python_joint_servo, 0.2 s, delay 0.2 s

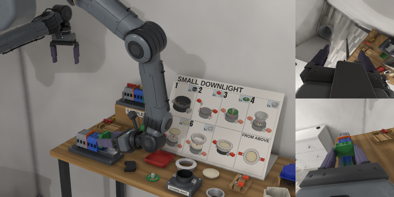R joints -31 59 -36 72 -24 67 174, 111 -346 79, 34 91 -24, 94 -35 -1, 55. L joints 24 -11 -40 88 19 -114 24, 459 -54 268, 0 0 -100, 0 -100 0, 94. Torso joints 612. Base. Camera -1054 -744 707, 91 19 -36, 20 -98 0
right.servo_j([-0.539, 1.029, -0.630, 1.250, -0.414, 1.174, 3.030])
right.gripper.move(0.055)
left.servo_j([0.421, -0.192, -0.705, 1.528, 0.332, -1.990, 0.412])
left.gripper.move(0.094)
torso.move(0.612)
base.move(0.000, 0.000, 0.000)

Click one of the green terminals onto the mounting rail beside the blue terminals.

right.servo_j([-0.501, 0.991, -0.621, 1.203, -0.525, 1.164, 2.942])
right.gripper.move(0.045)
left.servo_j([0.421, -0.191, -0.706, 1.529, 0.332, -1.991, 0.412])
